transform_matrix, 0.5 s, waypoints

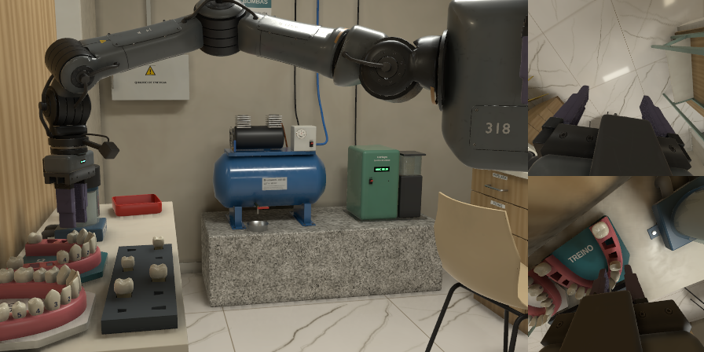R 253 -783 81, 0 0 -100, -97 -24 0, 31. L 321 12 320, 0 0 -100, 0 -100 0, 94. Base. Camera 1015 -56 333, -90 -40 -17, -41 91 0
right matrix: 0.245 -0.970 -0.001 0.253 -0.970 -0.245 0.000 -0.783 0.000 0.001 -1.000 0.081; gripper: 0.031
left matrix: 1.000 0.001 -0.001 0.321 0.001 -1.000 0.000 0.012 -0.001 0.000 -1.000 0.320; gripper: 0.094
base: 0.000 0.000 0.000

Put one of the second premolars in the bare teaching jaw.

right matrix: 0.880 -0.475 0.002 0.225 -0.475 -0.880 -0.004 -0.724 0.004 0.002 -1.000 0.081; gripper: 0.034
